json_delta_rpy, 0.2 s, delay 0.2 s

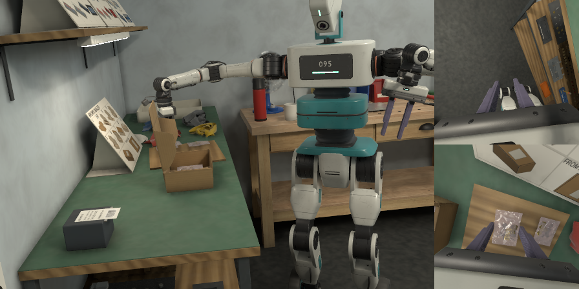R 275 -664 73, -1 -1 -100, -74 -68 1, 71. L 396 264 171, 4 -25 -97, 17 -95 26, 40. Base. Camera 1944 399 568, -87 -43 -26, -42 90 -8

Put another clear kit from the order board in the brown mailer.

{"right": {"position": {"x": 19.9, "y": 45.8, "z": 16.1}, "rotation": {"roll": -0.6, "pitch": 1.3, "yaw": 0.0}, "grip": 0.48}}
